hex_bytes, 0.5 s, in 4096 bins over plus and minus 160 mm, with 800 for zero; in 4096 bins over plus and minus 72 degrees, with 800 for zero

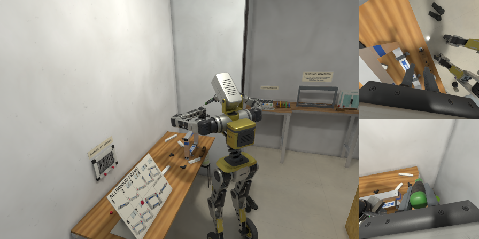R 245 651 1945, -69 57 44, 45 -14 88, 28. L 154 877 1757, 0 100 0, 50 0 -86, 24. Base. Camera 1061, -2 39 92, 100 6 0

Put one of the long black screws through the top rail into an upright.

800800800800800800FFD8D1857BE97F67F38AAC79800800800
